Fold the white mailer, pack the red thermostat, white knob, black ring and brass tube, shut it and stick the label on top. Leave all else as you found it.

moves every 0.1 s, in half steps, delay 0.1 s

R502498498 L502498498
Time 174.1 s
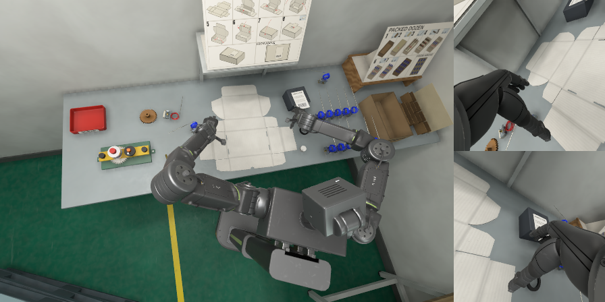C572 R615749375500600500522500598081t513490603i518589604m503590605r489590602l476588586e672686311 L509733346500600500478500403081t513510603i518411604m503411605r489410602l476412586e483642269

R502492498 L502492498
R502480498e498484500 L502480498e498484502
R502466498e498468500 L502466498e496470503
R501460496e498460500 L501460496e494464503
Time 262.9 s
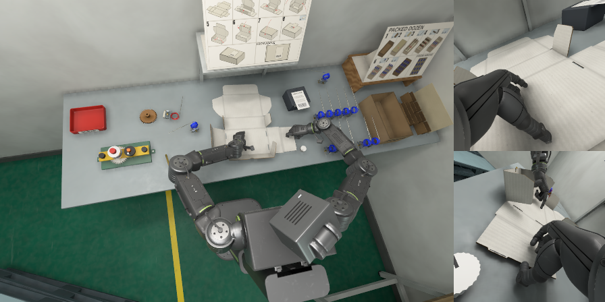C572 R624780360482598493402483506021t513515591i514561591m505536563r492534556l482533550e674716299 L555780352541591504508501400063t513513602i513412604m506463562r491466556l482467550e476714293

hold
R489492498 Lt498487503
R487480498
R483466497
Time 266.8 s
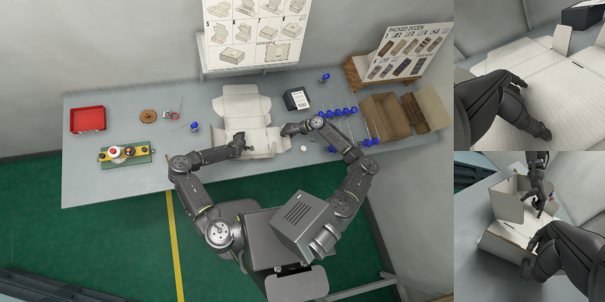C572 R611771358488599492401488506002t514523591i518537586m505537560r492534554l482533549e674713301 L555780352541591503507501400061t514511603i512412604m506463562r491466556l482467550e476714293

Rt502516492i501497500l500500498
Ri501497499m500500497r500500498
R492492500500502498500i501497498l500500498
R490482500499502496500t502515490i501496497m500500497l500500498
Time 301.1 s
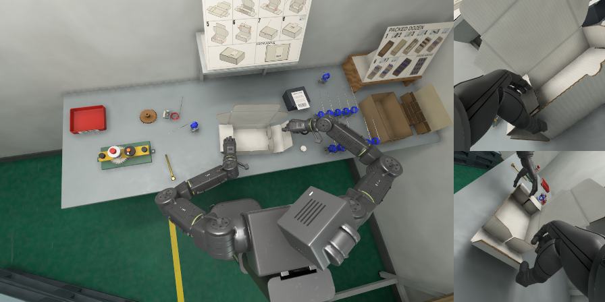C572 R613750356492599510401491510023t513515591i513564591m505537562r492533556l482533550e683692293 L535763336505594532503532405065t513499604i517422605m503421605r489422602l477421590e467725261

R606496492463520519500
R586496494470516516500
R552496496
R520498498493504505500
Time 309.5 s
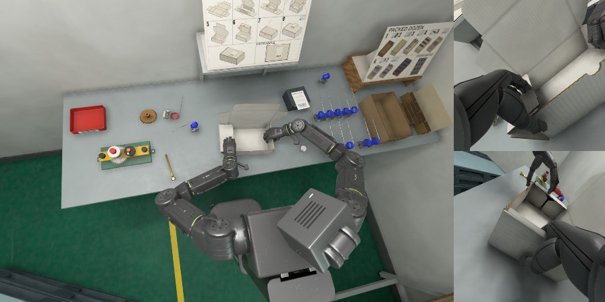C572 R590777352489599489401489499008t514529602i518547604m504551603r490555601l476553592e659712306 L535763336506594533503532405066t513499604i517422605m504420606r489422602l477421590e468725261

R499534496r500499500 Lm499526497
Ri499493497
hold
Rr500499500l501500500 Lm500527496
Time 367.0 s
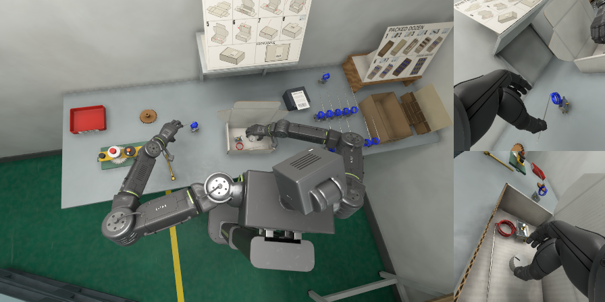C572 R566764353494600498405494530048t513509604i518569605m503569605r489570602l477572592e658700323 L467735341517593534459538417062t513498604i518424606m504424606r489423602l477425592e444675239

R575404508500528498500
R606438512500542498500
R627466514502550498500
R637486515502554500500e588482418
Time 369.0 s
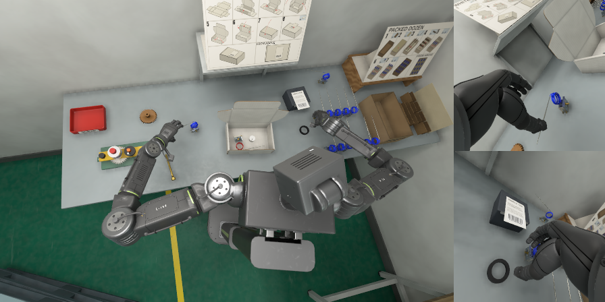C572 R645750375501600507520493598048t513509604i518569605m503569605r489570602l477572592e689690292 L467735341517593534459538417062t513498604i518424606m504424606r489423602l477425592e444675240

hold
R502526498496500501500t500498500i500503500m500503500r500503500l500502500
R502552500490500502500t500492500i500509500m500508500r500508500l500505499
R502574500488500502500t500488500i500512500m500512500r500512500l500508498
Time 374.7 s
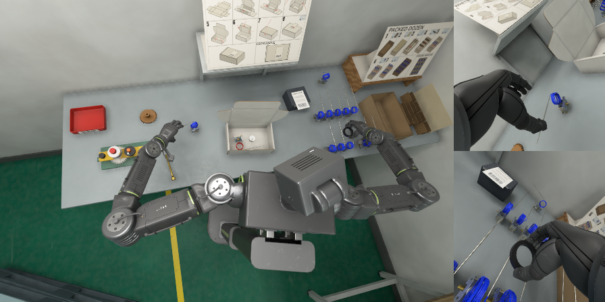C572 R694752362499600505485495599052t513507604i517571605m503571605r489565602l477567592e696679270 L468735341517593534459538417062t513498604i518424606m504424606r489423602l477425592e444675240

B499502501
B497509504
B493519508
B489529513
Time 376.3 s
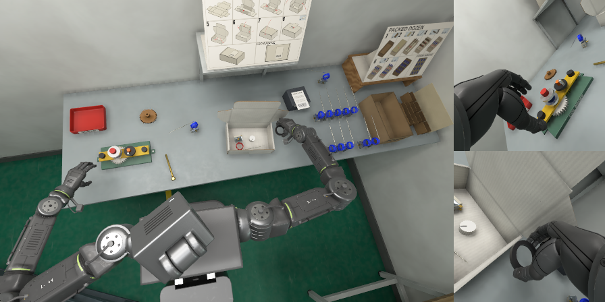C572 R591751358498600505463495593052t513507604i517571605m503571605r489565602l477567592e615679269 L375735285509593537480538410062t513498604i518424606m504424606r489423602l477425592e377675181

B488532515
B491524510
B495514506
hold
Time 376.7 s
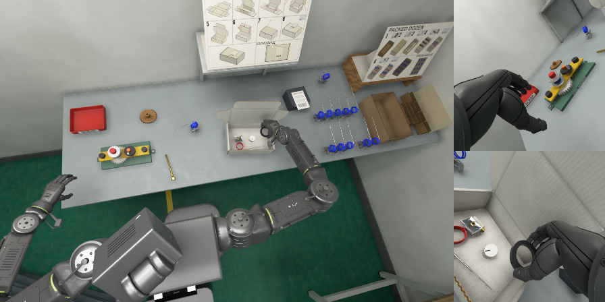C572 R576751355498600505460495591052t513507604i517571605m503571605r489565602l477567592e603679267 L363735274507593537483538409062t513498604i518424606m504424606r489423602l477425592e368675171

Ri501494499
hold
hold
hold
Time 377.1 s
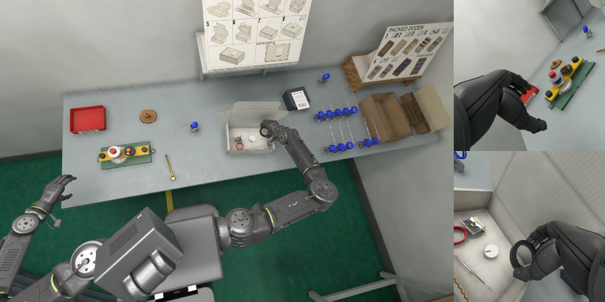C572 R578752356498600504460495591051t513507604i518571605m503571605r489565602l477567592e603679267 L365734275507593537483537409062t513498604i518424606m504424606r489423602l477425592e368675171

hold
hold
hold
hold
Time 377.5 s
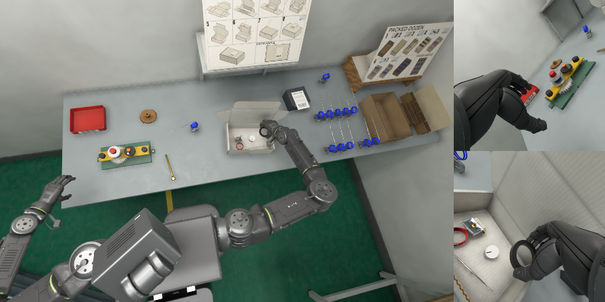C572 R577752356498600505460495591051t513507604i518571605m503571605r489565602l477567592e603679267 L364735275507593537483538409062t513498604i518424606m504424606r489423602l477425592e368675171

R504524497496500499500
R505546493493500497500
R504564491491502496500
R504572491491502496500
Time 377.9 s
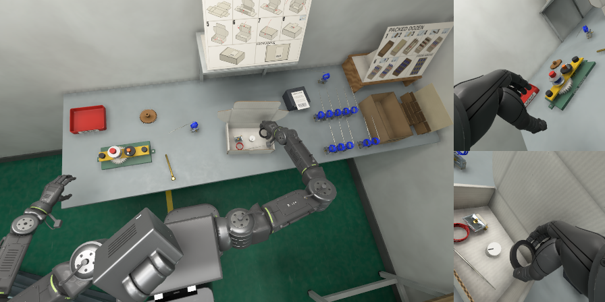C572 R577758355499600502460498591051t513507604i518571605m503571605r489565602l477567592e602681269 L364734275507593537483538409062t513498604i518424606m504424606r489423602l477425592e368675171

R503574493
R503574495
R501574496498500498500
R501572496
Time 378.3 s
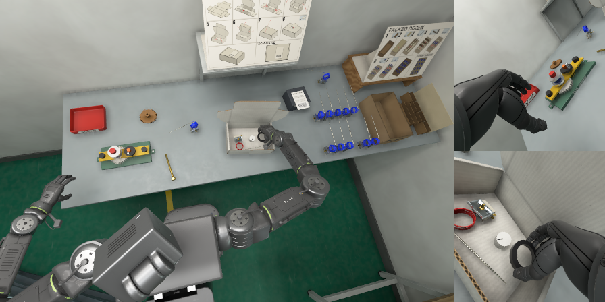C572 R578770355500600499460501592051t513507604i518571605m503571605r489565602l477567592e600687273 L364734275507593537483538409062t513498604i518424606m504424606r489423602l477425592e368675171

R502558498
R502542498
R500524498
R502510498
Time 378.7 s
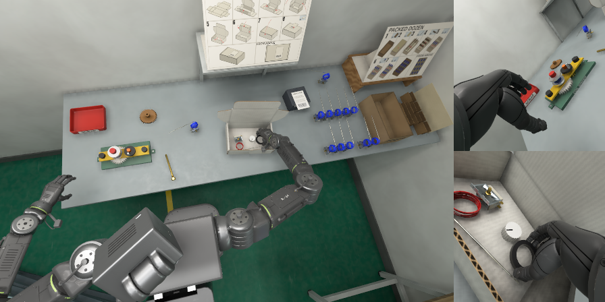C572 R578778355501600498460502592051t513507604i518571605m503571605r489565602l477567592e597691275 L364735275507593537483538409062t513498604i518424606m504424606r489423602l477425592e368675171

hold
hold
hold
hold
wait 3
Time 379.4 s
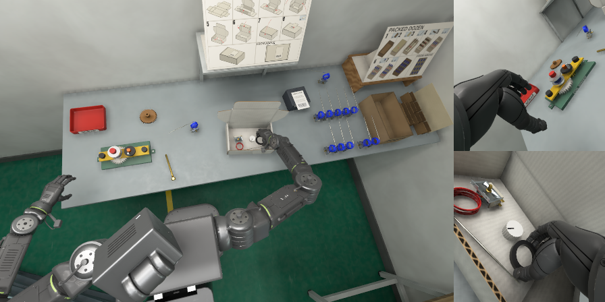C572 R578779354501600498460502592051t513507604i518571605m503571605r489565602l477567592e597691275 L364735275507593537483538409062t513498604i518424606m504424606r489423602l477425592e368675171

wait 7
Rt501508500i499497500m500497500
Rt500501500i500499500m500499500
Rt500499500i500501500m500501500r500501500l500501500
Rt500499500i500502500m500502500r500502500l500502500
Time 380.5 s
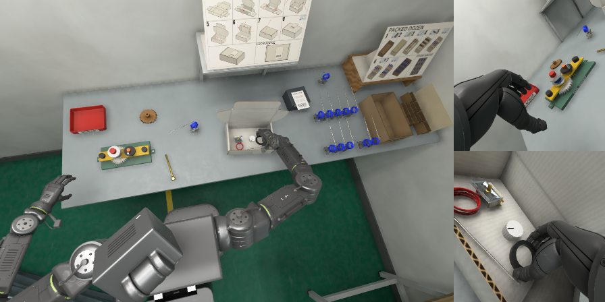C572 R578779354501600498460502592054t513505604i518571605m503571605r489565602l477567592e597691275 L364735275507593537483538409062t513498604i518424606m504424606r489423602l477425592e368675171

Rt500499500i500502500m500503500r500503500l500503500
Rt500498500i500503500m500503500r500504500l500503500
Rt500494500i500507500m500508500r500510500l500510499
Rt499495500m500508500r500512500l500510498
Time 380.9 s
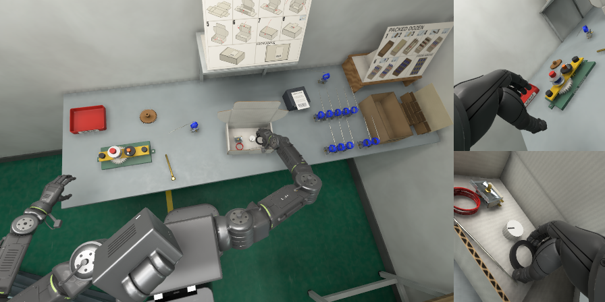C572 R578779354501600498460502592060t513502605i518575605m503575605r489570602l477572592e597691275 L364734275507593537483538409062t513498604i518424606m504424606r489423602l477425592e368675171

Rm500508500l500508498
hold
R500486498m501503500
R500450500
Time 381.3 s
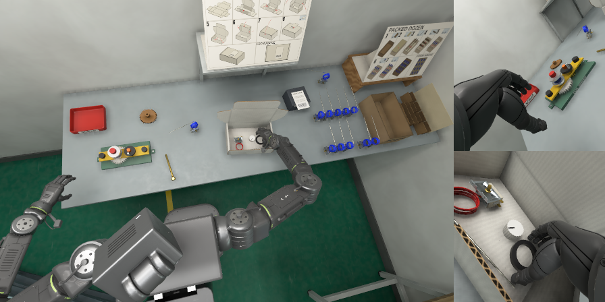C572 R578779354501600498460502592069t513499604i518579605m503582605r489579602l477580590e597691275 L364735275507593537483538409062t513498604i518424606m504424606r489423602l477425592e368675171

R500414500m500498500
R502392498m500497500
R501384496
R499382496m500498500
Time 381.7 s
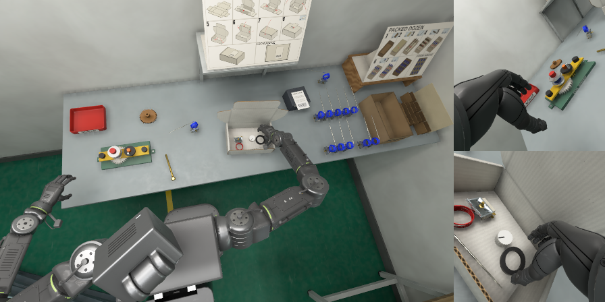C572 R578766355501600498460502592068t512499604i518579605m504581605r489580602l477580590e600686272 L364735275507593537483538409062t513498604i518424606m504424606r489423602l477425592e368675171

R500394498
R500430498
R500464498
hold
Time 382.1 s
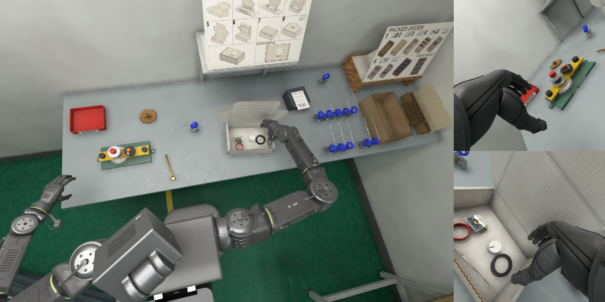C572 R578750354501600498460502592068t512499604i518579605m504579605r489580602l477580590e603679267 L364734275507593537483538409062t513498604i518424606m504424606r489423602l477425592e368675171

hold
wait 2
Ri499501500m500497500
Rt500497500i498504500m500485495r500491500l501496501
Rt500494500i496507500m500465481r501468489l503475502
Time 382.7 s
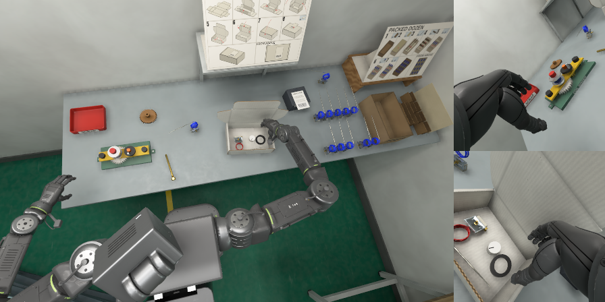C572 R578749355501600498460502592067t512499604i518580605m504577605r489579602l477580590e603679267 L364734275507593537483538409062t513498604i518424606m504424606r489423602l477425592e368675171

Rt500492499i496508499m501464466r502457469l506456488
Rt501494499i497505499m502475465r502467457l505459468
Rt500496499r501486466l501478461
Rl500496474
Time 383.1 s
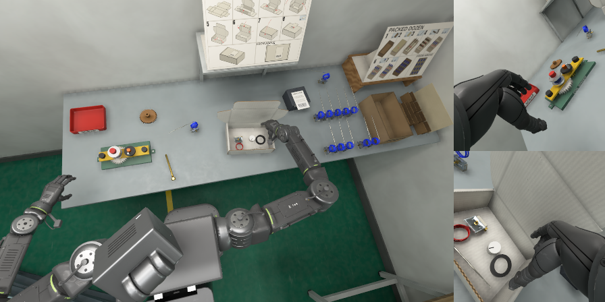C572 R578750355501600498460502592060t513491604i513589604m505538568r491534566l481532569e603679267 L364734275507593537483538409062t513498604i518424606m504424606r489423602l477425592e368675171

Rm500500496r500500495l501501490
R497498496t500501500i500499500r500500498l501501496
R466500484500488502500t500507501i499493501
R425500468502472502500t500510499i499489497
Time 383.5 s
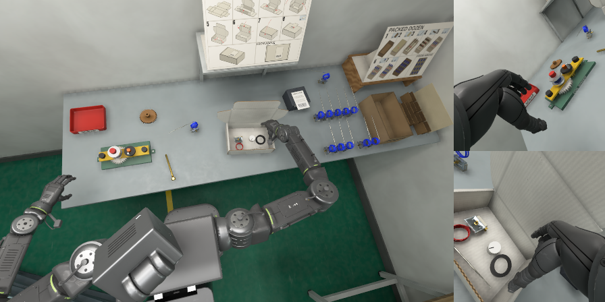C572 R578749354501600498460502592059t513490603i513588604m505537562r491534556l482533551e603679267 L364734275507593537483538409062t513498604i518424606m504424606r489423602l477425592e368675171

R392500455503460504500t500512494i500486490
R374498449503454504500t500513487i500487487
R368498446501452504500t500510488i501490490
R365500444501450504500t500511492i501490496
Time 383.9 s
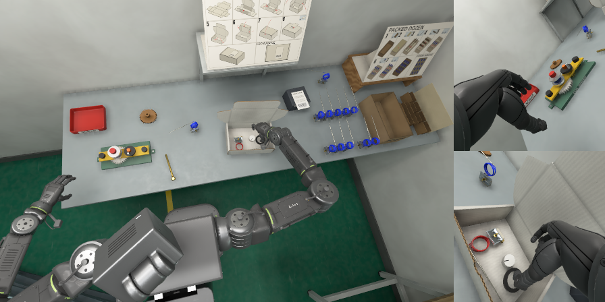C572 R561750348500600500441500581034t513506596i513569594m505537562r491534556l482533550e603679267 L364734275507593537483538409062t513498604i518424606m504424606r489423602l477425592e368675171

R365500444501450506500t500510497i501491499e489510527
R365500444501450506500t501508499i501495500e482518534
R365498444501452506500t501503500i501497500e477520541
R365500442501452504500i500499500
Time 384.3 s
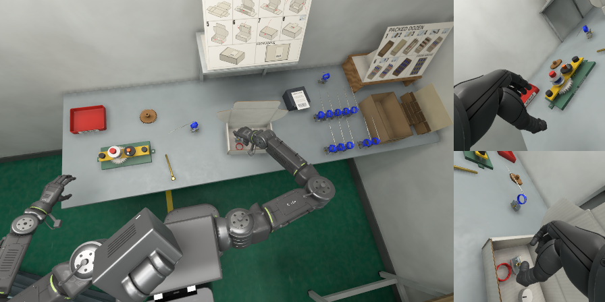C572 R538750339498600500421498561019t513517591i514560592m505537562r491534556l482533550e601682272 L364734275507593537483538409062t513498604i518424606m504424606r489423602l477425592e368675171

R367500444501450504500
R367500444501450504500t500502500
R368500446501450506500t500501499i501497499r500500499
R368500446501452506500t500501500i500499500r501500500
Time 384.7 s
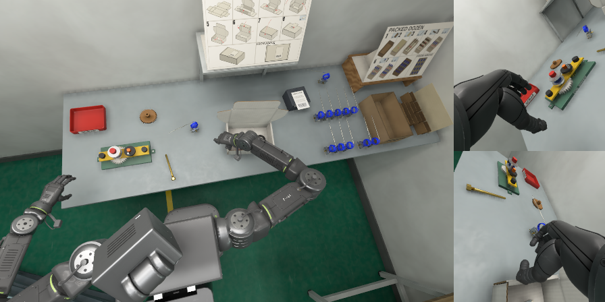C572 R519750332496600500409497540018t514518591i514560592m505537562r491534556l482533550e597686279 L364735275507593537483538409062t513498604i518424606m504424606r489423602l477425592e368675171

R367500444501452506500t500501500e434536570
R367498444501452504500i499501500
R369500444501452504500i500501500
R369498444501452504500
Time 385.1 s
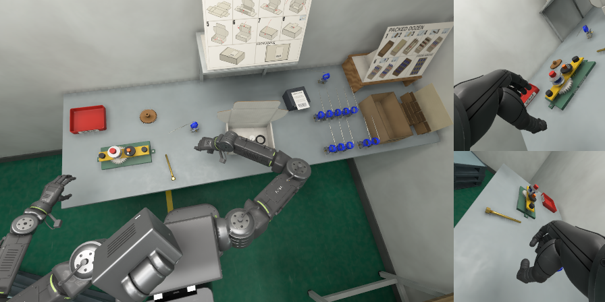C572 R493750322494600499401494510016t514519591i514559591m505537562r492534556l482533550e583694293 L364735275507593537483538409062t513498604i518424606m504424606r489423602l477425592e368675171

R369500444501452504500r499500500
R369498445501452506500
R368498446503452506500
R371498445503452506500e375524548
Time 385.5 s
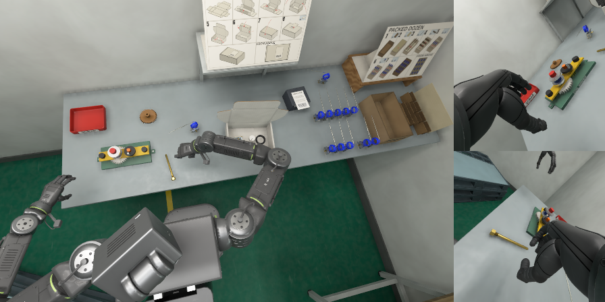C572 R471751314493600497402492483016t514519591i514559591m505537562r491534556l482533550e566700303 L364735275507593537483538409062t513498604i518424606m504424606r489423602l477425592e368675171

R402498458501464504500e403512535
R446500474e442508517
R482500489500492502500e477502506
Re494502501
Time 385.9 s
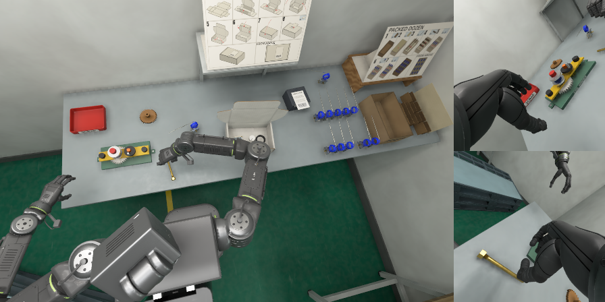C572 R456751308492600496407491464016t514519591i514559591m505537562r491534556l482533550e553702308 L363735275507593537483538409062t513498604i518424606m504424606r489423602l477425592e368675171

hold
hold
R500528498501498496500
R499556496504496491500
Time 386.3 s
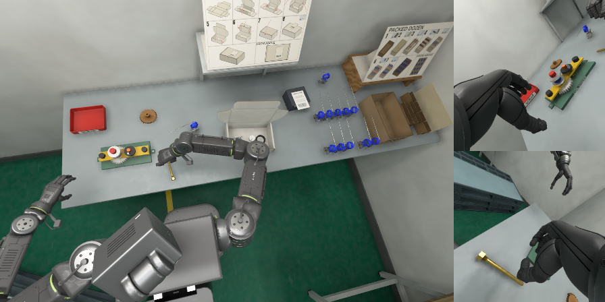C572 R456751308491600496407490464016t514519591i514559591m505537562r491534556l482533550e553702308 L364735275507593537483538409062t513498604i518424606m504424606r489423602l477425592e368675171

R501578494506494489500
R501586494506494489500
R501588494504496491500
R501588496503498493500
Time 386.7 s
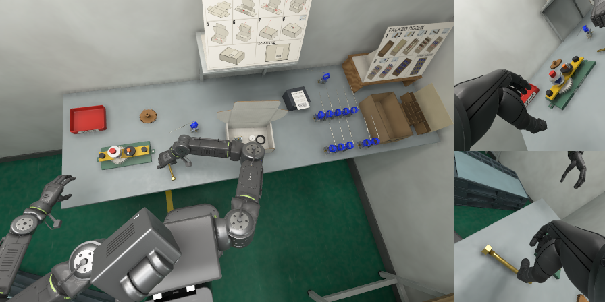C572 R456763307497600499408497461016t514519591i514559591m505537562r491534556l482533550e548707307 L364735275507593537483538409062t513498604i518424606m504424606r489423602l477425592e368675171

R501588496503498495500
R503586495
R503568495e483526487
R504548497e488516492
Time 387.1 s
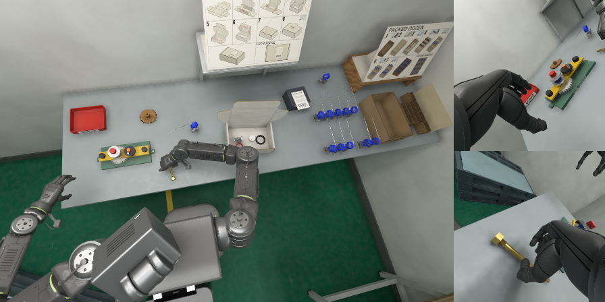C572 R456776307500600499408500460016t514519591i514559591m505537562r491534556l482533550e545712304 L364735275507593537483538409062t513498604i518424606m504424606r489423602l477425592e368675171

hold
R502512500
hold
R502500500
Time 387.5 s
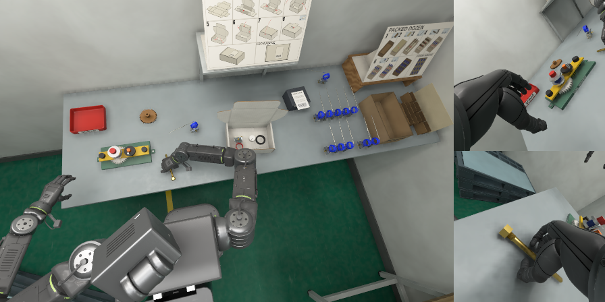C572 R456783307500600500408500460016t514519591i514559591m505537562r491534556l482533550e544714303 L364735275507593537483538409062t513498604i518424606m504424606r489423602l477425592e368675171

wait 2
Rt501505500i501495500
hold
Ri500495500
Rt500502500i500495500
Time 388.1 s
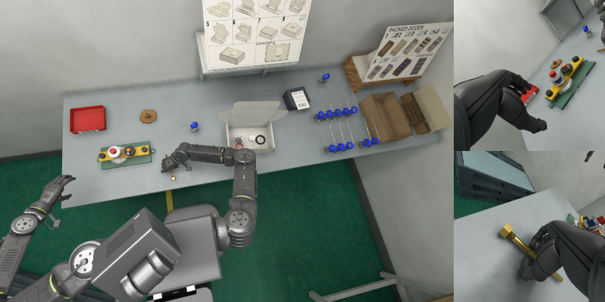C572 R456783307500600500408500460010t515523591i515555591m505537562r491534556l482533550e544714303 L364735275507593537483538409062t513498604i518424606m504424606r489423602l477425592e368675171

Ri500495500
Rt500502500i501495500
Rt500503500i501495500
Rt500503500i501495500
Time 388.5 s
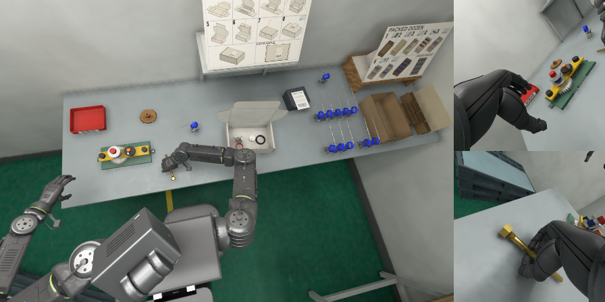C572 R456783307500600500408500460005t515526591i515550592m505537562r491534556l482533550e544714303 L364735275507593537483538409062t513498604i518424606m504424606r489423602l477425592e368675171

Rt500503500i500495500
Rt500499500i500499500
Rt500503497i500496497r500500499l500500499
Rt501508495i502492494m500500497r500500497l500500498
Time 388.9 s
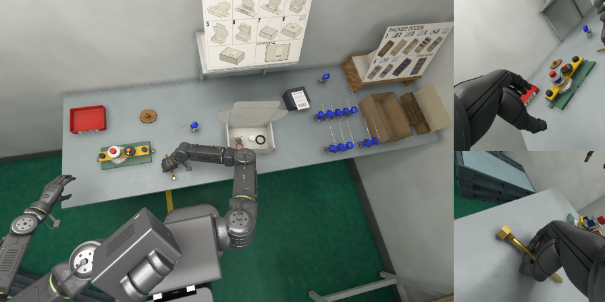C572 R456783307500600500408500460002t514527591i516547592m505537562r491534555l482533550e544714303 L364735275507593537483538409062t513498604i518424606m504424606r489423602l477425592e368675171

Rt501512494i502489493
Ri502491494l501500498
R502494498t502511495i501490494m500500497r500500498l501501498
R502486498r500500498
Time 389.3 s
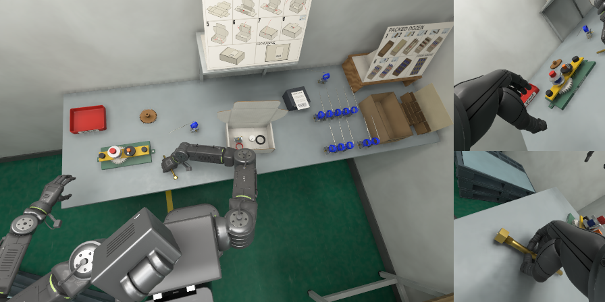C572 R456783307500600500408500460000t514529589i516545591m505537558r491534552l482533547e544714303 L364735275507593537483538409062t513498604i518424606m504424606r489423602l477425592e368675171

R504462499m500500497r500500498l500500498
R504432499r500500498l500500498
R504400499m500500498r500500498
R504378499
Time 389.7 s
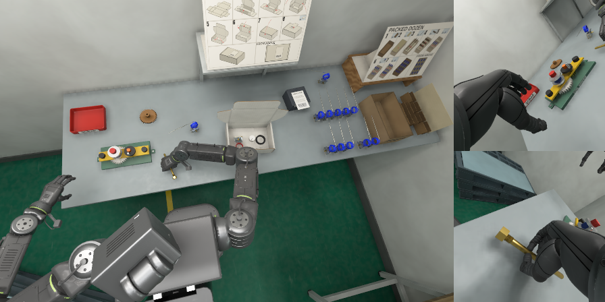C572 R456773307500600500408500460000t514529589i516545591m505537555r492533550l482534545e546710305 L364735275507593537483538409062t513498604i518424606m504424606r489423602l477425592e368675171

R518374507500510502500m500500498r500501498l500501498
R542382518501522504500e563440510
R572408535503538506500e594446492
R599444550504552509500m500501499r500501499l500501499e614460470
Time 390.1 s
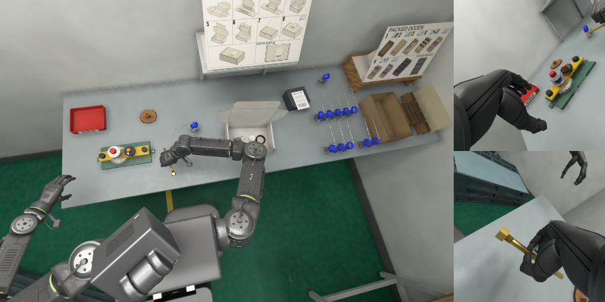C572 R461754310499600501405499469000t514529589i516545591m505537554r492534548l482535543e556701307 L363735275507593537483538409062t513498604i518424606m504424606r489423602l477425592e368675171

R615472559504562509500e625470452
R622490562504566511500
R624498564506568511500
R625500566506568511500
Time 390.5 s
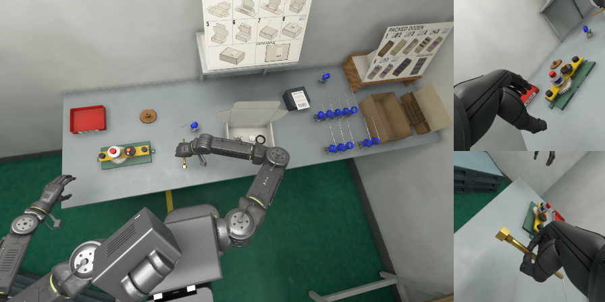C572 R480751320494600505400493506000t514529589i516545591m505538553r492535547l481535543e576697298 L364735275507593537483538409062t513498604i518424606m504424606r489423602l477425592e368675171

R625502566508568509500
R626500565508568509500
R626502564508568509500
R626502564506568511500
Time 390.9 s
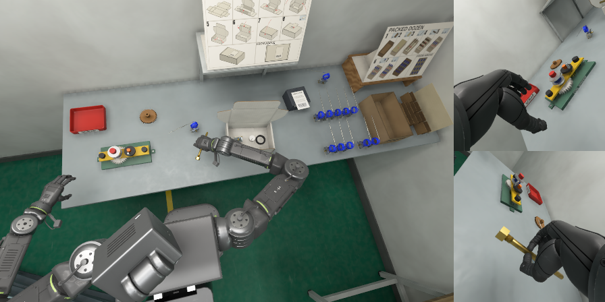C572 R500751331492599512411487543000t515529589i516545591m505538553r492535547l481535543e590693285 L364735275507593537483538409062t513498604i518424606m504424606r489423602l477425592e368675171

R624502564506568511500r500501499
R625500566508568509500
R625500566508570509500
R622500564508570509500
